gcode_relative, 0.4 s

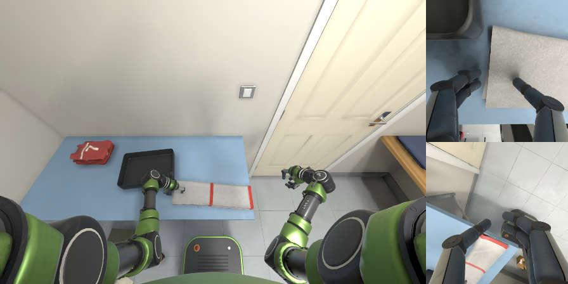R 445 -414 982, 13 5 -99, -86 -50 -14, 19, tips 0 -19 145, 12 17 146, -12 17 147. L 424 231 845, 0 -7 -100, 2 -100 7, 54, tips 0 36 145, 12 -35 147, -12 -35 147. Base. Head 0 54. Camera 106 0 1820, 59 0 -81, 0 -100 0

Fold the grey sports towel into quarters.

T1 G91 G1 X0.0 Y0.0 Z0.0 A0.0 B0.0 C0.0 S18.5
T2 G91 G1 X-0.2 Y-0.4 Z-5.0 A0.0 B0.0 C0.0 S54.1
